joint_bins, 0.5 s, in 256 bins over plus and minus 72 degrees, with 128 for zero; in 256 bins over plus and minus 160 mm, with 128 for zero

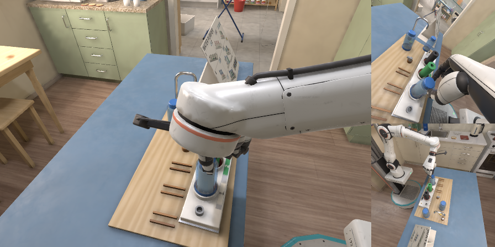R joints -10 13 93 -68 104 80, 585 -47 174, 1 0 -100, -11 -99 -1, 9, tips 19 52 175, 22 103 178, 9 62 95, -14 58 85, -30 57 77. Torso joints 366. Base. Camera 543 294 606, 22 -72 -66, -96 -28 -2

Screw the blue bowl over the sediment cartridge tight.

130 138 115 123 151 135 0 129 129 128 128 128 128 128 130 124 128 130 125 128 129 126 128 128 128 128
